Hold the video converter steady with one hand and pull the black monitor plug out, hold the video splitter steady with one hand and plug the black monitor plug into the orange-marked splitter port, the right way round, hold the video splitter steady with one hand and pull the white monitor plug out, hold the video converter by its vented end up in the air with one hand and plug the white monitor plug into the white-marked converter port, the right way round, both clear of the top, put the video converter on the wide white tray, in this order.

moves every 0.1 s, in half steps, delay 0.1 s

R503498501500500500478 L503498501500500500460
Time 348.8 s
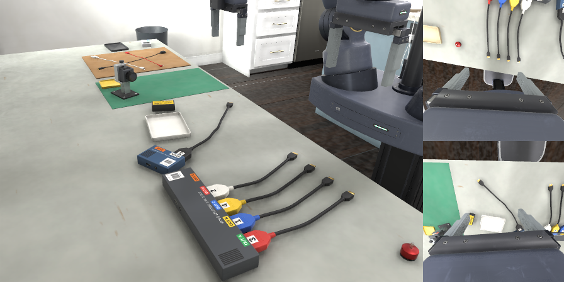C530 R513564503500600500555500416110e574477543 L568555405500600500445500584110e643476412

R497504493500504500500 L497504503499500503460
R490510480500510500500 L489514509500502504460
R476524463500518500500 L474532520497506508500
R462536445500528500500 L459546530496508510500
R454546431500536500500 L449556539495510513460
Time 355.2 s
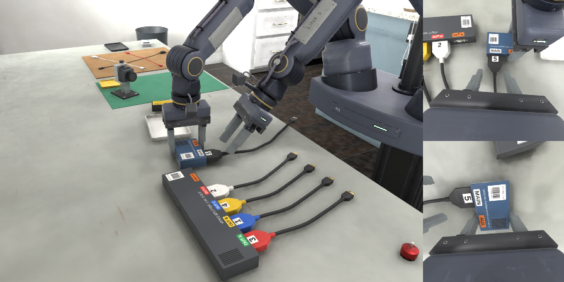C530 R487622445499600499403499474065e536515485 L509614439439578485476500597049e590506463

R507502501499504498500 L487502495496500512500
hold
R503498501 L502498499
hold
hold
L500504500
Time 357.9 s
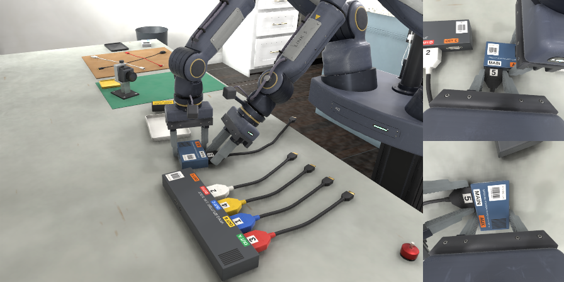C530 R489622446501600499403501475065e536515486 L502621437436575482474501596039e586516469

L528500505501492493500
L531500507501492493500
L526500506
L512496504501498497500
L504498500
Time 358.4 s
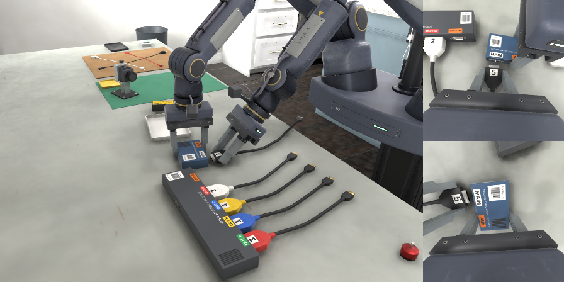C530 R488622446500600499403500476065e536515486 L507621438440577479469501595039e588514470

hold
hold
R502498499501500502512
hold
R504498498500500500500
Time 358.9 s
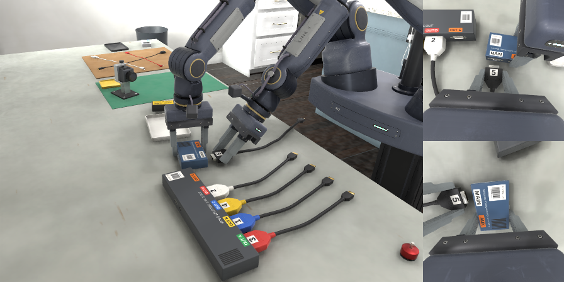C530 R488622446499600500403499476065e536515485 L507621438441578479468501595039e588514469

hold
hold
hold
R503496501500500500509
R503488501 L506490500
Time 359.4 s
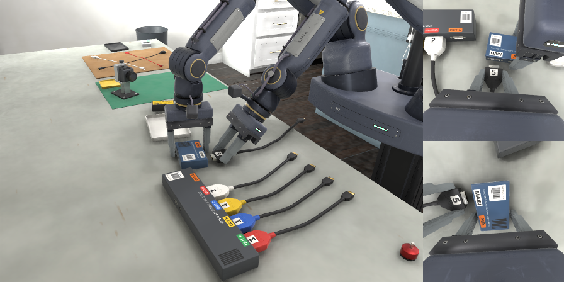C530 R488623445500600499403500476083e536515485 L507621438441578479468501595039e588514469

R502474499 L512482502
R502454495 L520468502
R502442488501498502500 L530462500501502497500
R501448465501494502500 L548468486501506493500
R496466439501490502500 L566480470504508490500
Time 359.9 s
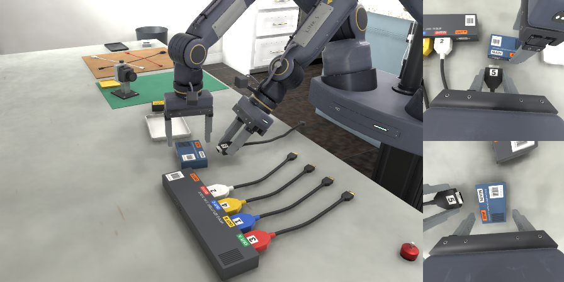C530 R488612442499600499403499474086e539511486 L514614438442579481470501595039e592505466

R494486414499484503500 L579492456505510485500
R492496397500482504500 L585498449506512482500
R493502390500480504500 L590502447506514482500
R493502395500480504500 L588502450504514483500
R493502422499486503500 L567500463504510488500
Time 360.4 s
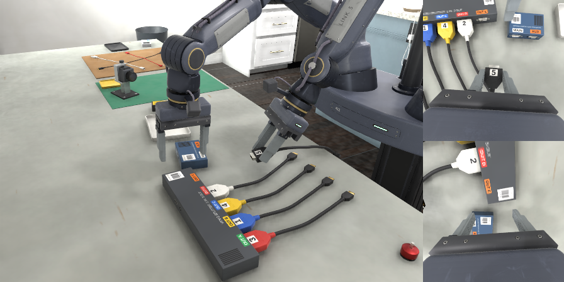C530 R486611420497600499408497461086e540523474 L533613427451586489480501598039e597495448

R495500448499492503500 L544500475502506490500
R498498475499496503500 L523500488
hold
R503498501498500501500
hold
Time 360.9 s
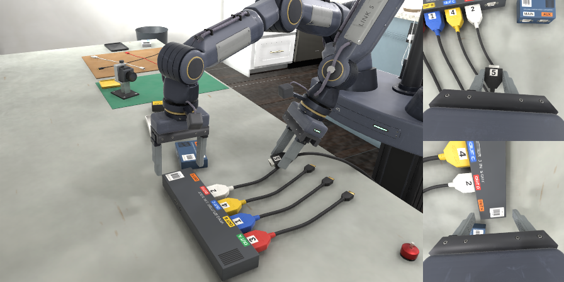C530 R485611410496600499410495456086e540537467 L541613422455589492484500599039e601491435

hold
hold
hold
hold
R502498504 L502500504
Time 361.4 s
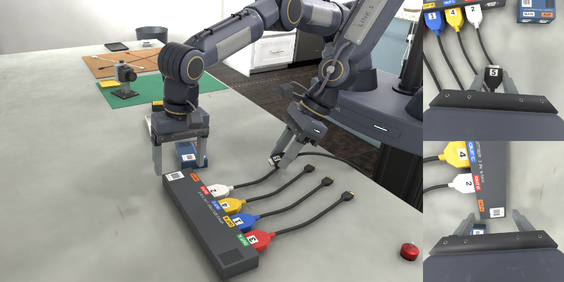C530 R485611410496600498410495456086e540537467 L541613422455589492484500599039e601491435

hold
R501500502
R501500502
hold
hold
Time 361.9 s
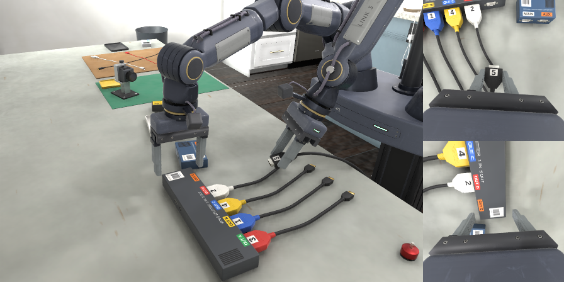C530 R484611410496600498410495456086e540537467 L540614422455589492484500599039e600491436

hold
hold
hold
hold
hold
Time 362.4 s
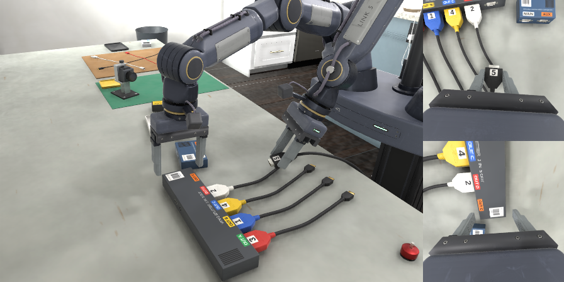C530 R484611410496600498410495456086e540537467 L540614422455589492484500599039e600491436

hold
hold
hold
hold
hold
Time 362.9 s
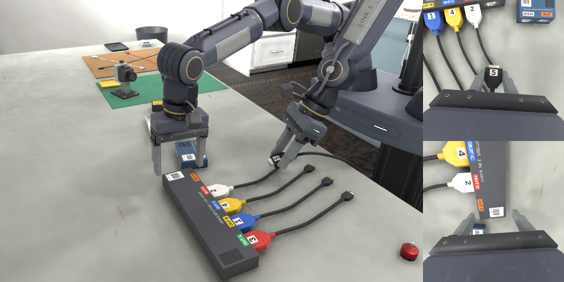C530 R484611410496600498410495456086e540537467 L540614422455589492484500599039e600491436

hold
hold
hold
R503506501
R504518500
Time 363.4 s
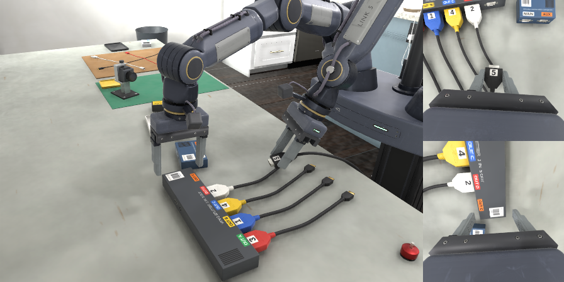C530 R484611410496600498410495456086e540537467 L540614422455589492484500599039e600491436

R504532500
R503538501
R502538504
R502530504
R503518501
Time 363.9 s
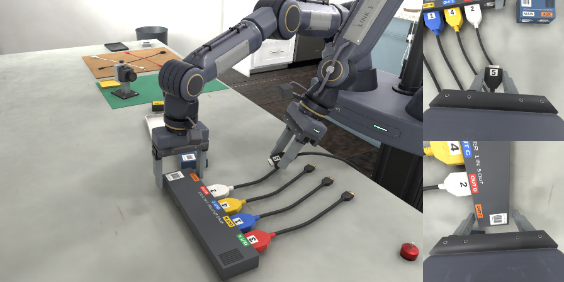C530 R484621410496600498410495456086e540542466 L540614422455589492484500599039e600491436

R504510500
R503502501
hold
R501496502500500500464
R503498501
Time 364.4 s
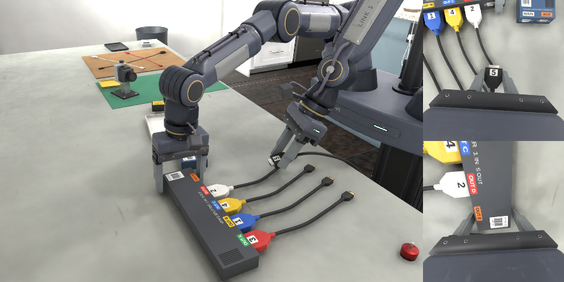C530 R484622410496600499410495456086e540543466 L540614422455589492484500599039e600491436

hold
hold
hold
R503498501498500501500
hold
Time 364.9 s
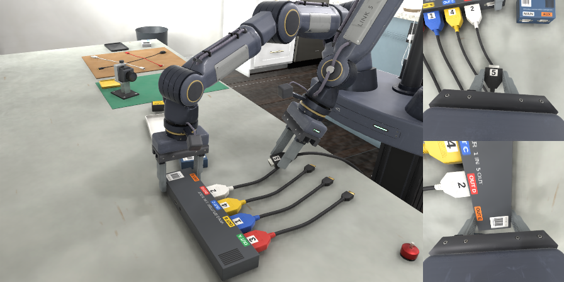C530 R485622410496600499410496456070e540544466 L540614422455589492484500599039e600491436

R515498505498504501500
R530498509500510500500
R555500518500518500500
R575500525500524500500
R588500528500528500500
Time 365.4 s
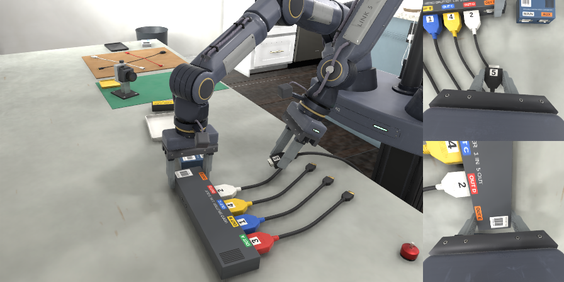C530 R493622413495600498405495468070e543528468 L540614422455589492484500599039e600491436

R588502528502526499500
R568502523502518499500
R548502517502510499516
R525502509502504499500
R515502505
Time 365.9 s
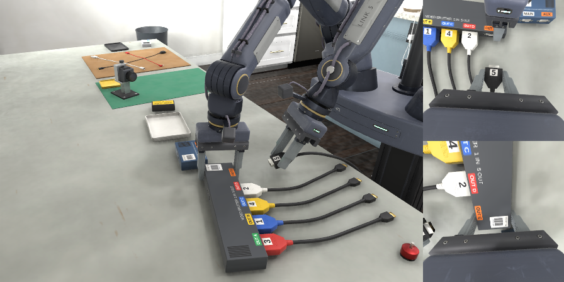C530 R507622418495600498401495485070e549517468 L540614422455589492484500599039e600491436

hold
hold
hold
hold
R502490499
R501480493
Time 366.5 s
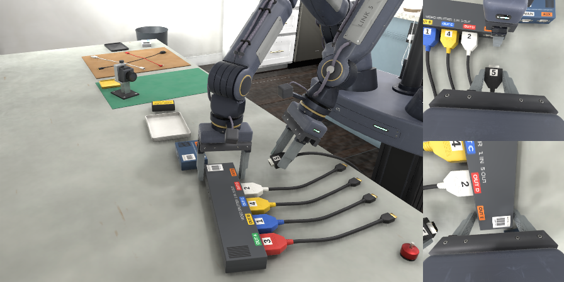C530 R508622418495600499401495484086e550516468 L540614422455589492484500599039e600491436

R502468484499500498500
R505464472501500497500
R507472456501500497500
R511484443500500496500
R511492443500500496500
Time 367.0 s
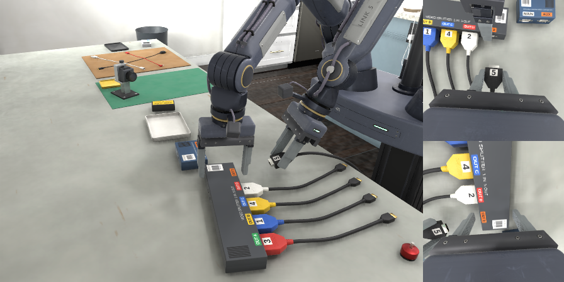C530 R509615409498600500401498484086e551519465 L540614422455589492484500599039e600491436

R510496452500500496500
R507498471
R505498487
R503498497
hold
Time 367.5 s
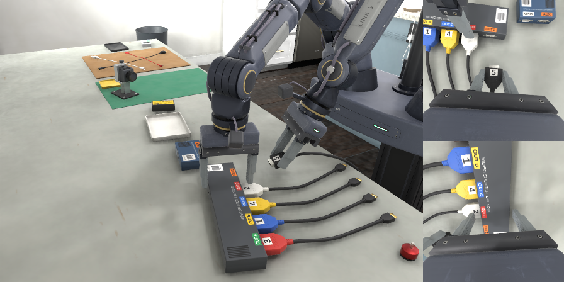C530 R510614401500600500401500484086e552525461 L540614422455589492484500599039e600491436

hold
R498502501500502500500 L497504497500500504500e487510521
R496506502 L489512494499500509500e475522549
R496510502500502500500 L478520488498502516500e459544582
R496512502500502500464 L466522482497502525500e451564594
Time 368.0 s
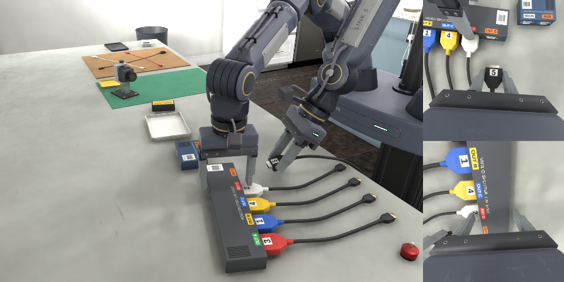C530 R510615401500600500401500484086e552526461 L539615421451587492484500599039e598493441

R498508501 L463522479496502528500
R501504502 L465520480494502526500
L476514484495502519500
L488506492498500512500
hold
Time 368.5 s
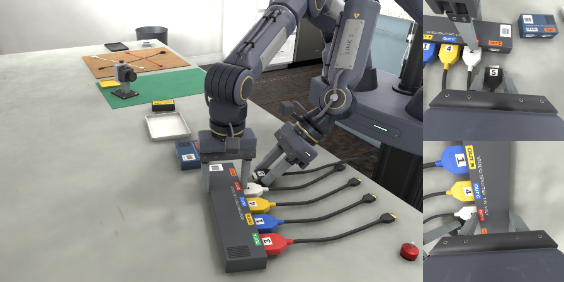C530 R509617401500600500401500485070e551528460 L531621417435575491486500599039e587508458

L500500500499500503500
hold
hold
hold
hold
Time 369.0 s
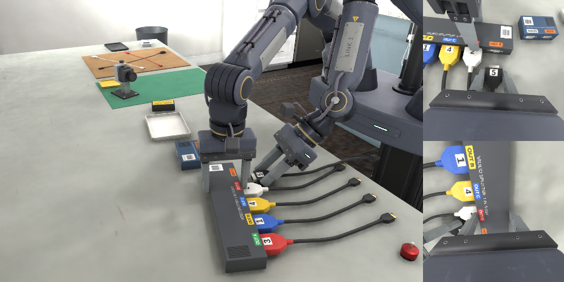C530 R509617401500600500401500485070e551528460 L530621416434574490485500599039e586510459

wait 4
L493496499
L484494498501500502500
L475492497
L468492496499500503500
L468494496
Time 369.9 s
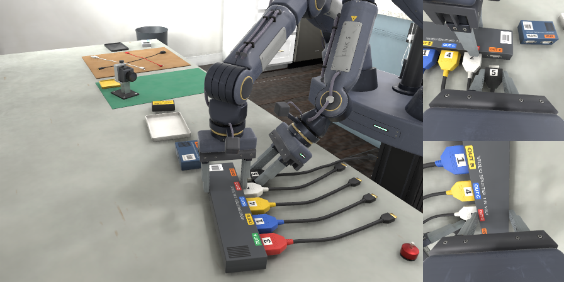C530 R509617401500600500401500485070e551528460 L526620416433574490485499599039e586510457

L473498498e493508494
L478498499
L482498499501498502500
L482496499500498506500
R504498500 L478496499500496506500
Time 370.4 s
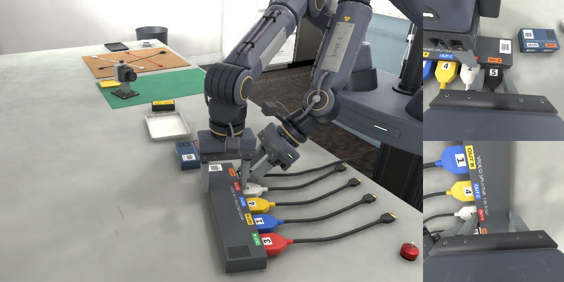C530 R509617401500600500401500484070e551528460 L520620415433574490484500599039e585511456

L473496498499496509500
L470494500499496509500
L471494499499496509500
L473494498
L480494500501498508500
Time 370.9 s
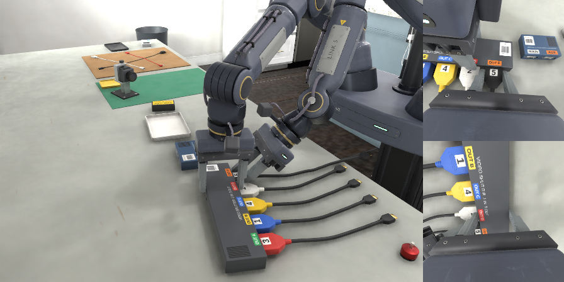C530 R507617401497600499402497482070e551528460 L516620415431571487481499598039e584513457

L480494500501496508500
L483494501499496509500
L483494501499494509500
L485494500
L487494501
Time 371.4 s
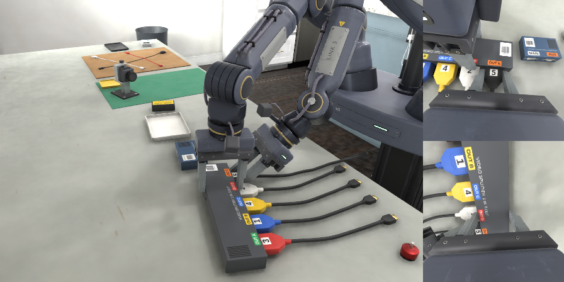C530 R507617401496600499402496482070e551528460 L516620415430570486479499598039e584514459

L498494501501500502500
L509496501500506496500
L518496501500508494500
L520496500499508492500
R507500501 L515496500500506494500
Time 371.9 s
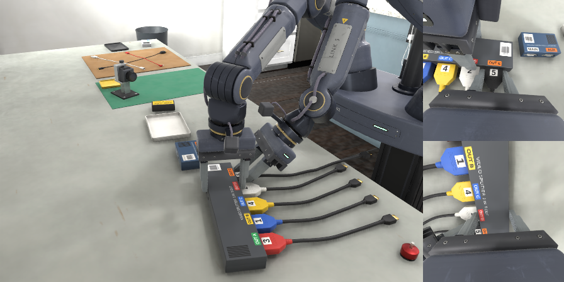C530 R509617401500600500401500485070e551528460 L518620415432573489483500599039e584512456

L509498501
hold
hold
L503498501
hold
hold
hold
L503498501500500500510
L503498501500500500505
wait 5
